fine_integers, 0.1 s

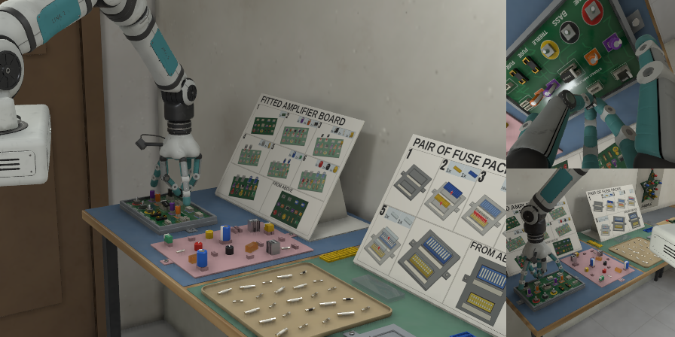R 466 485 49, 0 -1 -100, 94 33 0, 2, tips 0 -7 146, 92 -30 144, 6 8 148, -6 8 147, -89 -29 145. Base. Camera 214 -1444 650, 21 94 -27, 98 -22 0
46551,48543,4932,18189,25608,-101,172,0,-738,14574,9165,-3008,14440,575,776,14833,-580,758,14716,-8856,-2858,14507,0,0,0

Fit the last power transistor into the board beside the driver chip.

46164,49322,4729,18209,25664,-30,891,100,1262,13174,9189,-2980,14431,-626,-825,13532,720,-1143,13216,-8871,-2853,14498,9,-7,1
